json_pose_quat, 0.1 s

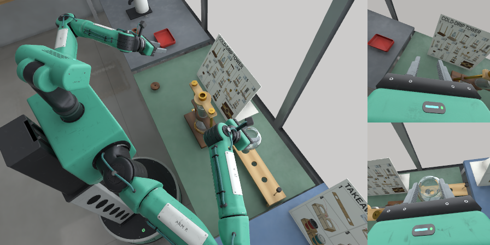R 533 -365 362, 74 -13 -66, -17 -99 0, 55. L 546 263 350, 77 -2 -64, -2 -100 1, 46. Base. Camera 122 -582 1215, 25 43 -87, 78 -61 -8
{"right": {"position": [0.533, -0.365, 0.362], "rotation": [0.035, 0.908, -0.078, 0.411], "gripper": 0.055}, "left": {"position": [0.546, 0.263, 0.350], "rotation": [0.007, 0.905, -0.008, 0.425], "gripper": 0.046}, "base": [0.000, 0.000, 0.000]}

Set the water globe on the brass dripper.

{"right": {"position": [0.528, -0.331, 0.402], "rotation": [0.026, 0.909, -0.058, 0.413], "gripper": 0.045}, "left": {"rotation": [0.008, 0.905, -0.008, 0.425]}}
